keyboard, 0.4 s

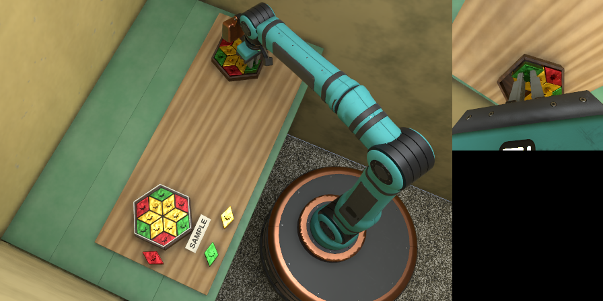R 110 1327 789, 0 100 0, -79 0 -61, 13. Camera 1403, 2 94 34, 100 -2 0

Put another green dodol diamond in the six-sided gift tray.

> f10 x3
